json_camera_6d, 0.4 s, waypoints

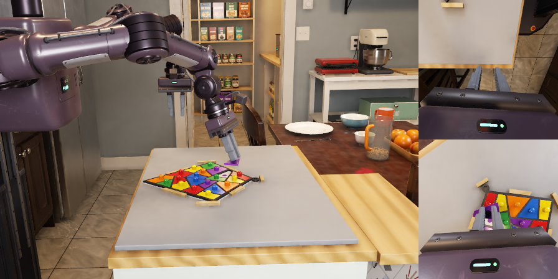R 72 45 1128, 37 92 11, -42 27 -87, 13. L -112 -93 1364, 2 96 28, -100 0 7, 27. Base. Camera 443, -2 -96 -28
{"right": {"position": [0.072, 0.045, 1.128], "rotation": [0.828, -0.272, -0.490, -0.425, 0.266, -0.865], "gripper": 0.013}, "left": {"position": [-0.112, -0.093, 1.364], "rotation": [-0.068, 0.282, -0.957, -0.998, 0.000, 0.071], "gripper": 0.027}, "base": [0.000, 0.000, 0.000]}

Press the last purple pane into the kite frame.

{"right": {"position": [0.035, 0.052, 1.148], "rotation": [0.768, -0.229, -0.598, -0.548, 0.248, -0.799], "gripper": 0.000}, "left": {"position": [-0.112, -0.094, 1.364], "rotation": [-0.068, 0.282, -0.957, -0.997, 0.001, 0.071], "gripper": 0.027}, "base": [0.000, 0.000, 0.000]}
